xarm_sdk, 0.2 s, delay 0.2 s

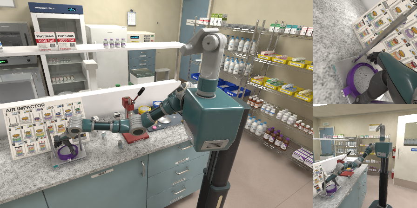R 719 -255 65, 0 1 -100, 83 -56 -1, 96, tips 15 -23 117, 21 116 118, 4 117 119, -13 117 116, -29 113 96. Base. Camera 370 620 789, -17 -88 -45, -99 16 5
arm.set_servo_cartesian([718.7, -254.6, 64.5, -179.4, -0.5, 55.6])
arm.set_gripper_position(850)
arm.move_thumb(15.0, -23.4, 116.9)
arm.move_index(21.2, 116.1, 118.3)
arm.move_middle(3.9, 116.7, 119.0)
arm.move_ring(-12.6, 116.5, 116.1)
arm.move_little(-28.6, 112.5, 96.1)
base.move(0.0, 0.0, 0.0)

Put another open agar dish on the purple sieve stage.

arm.set_servo_cartesian([691.2, -183.5, 87.6, -179.4, -0.4, 55.6])
arm.move_thumb(15.1, -17.9, 120.0)
arm.move_index(21.1, 109.8, 122.2)
arm.move_middle(3.9, 110.3, 123.1)
arm.move_ring(-12.6, 111.7, 119.5)
arm.move_little(-28.5, 108.5, 99.1)
